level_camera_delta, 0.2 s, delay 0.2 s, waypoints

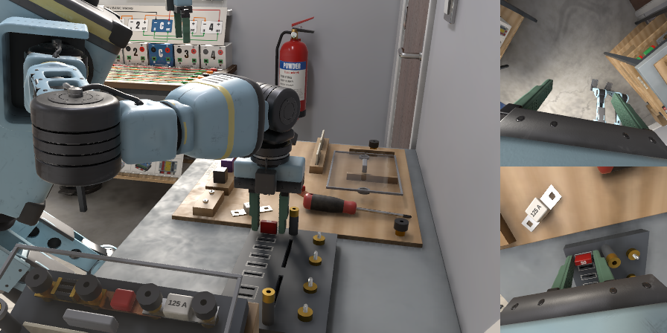R 33 415 728, 0 100 -1, 98 0 -21, 36. L -209 208 1530, 0 100 0, 32 0 -95, 110. Base. Camera 1255, 0 39 92, 100 0 0

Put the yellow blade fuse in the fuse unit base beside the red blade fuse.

R500478500501501500500 L500500500 B500500500
